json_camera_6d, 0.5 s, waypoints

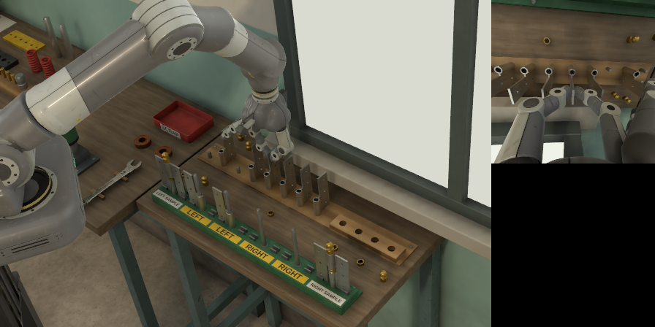R 61 -28 1945, 9 72 69, -73 -42 53, 0, tips 0 -13 176, 30 122 159, 0 9 178, -30 123 159. Camera 1365, -14 -74 -65
{"arm": {"position": [0.061, -0.028, 1.945], "rotation": [-0.674, 0.554, -0.489, -0.733, -0.420, 0.534], "gripper": 0.000, "thumb": [0.000, -0.013, 0.176], "index": [0.030, 0.122, 0.159], "middle": [0.000, 0.009, 0.178], "ring": [-0.030, 0.123, 0.159]}}

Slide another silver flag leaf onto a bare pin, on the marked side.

{"arm": {"position": [0.049, -0.086, 1.881], "rotation": [-0.805, 0.466, -0.367, -0.585, -0.525, 0.618], "gripper": 0.000, "thumb": [0.000, 0.005, 0.167], "index": [0.030, 0.107, 0.170], "middle": [0.000, -0.018, 0.163], "ring": [-0.030, 0.107, 0.170]}}
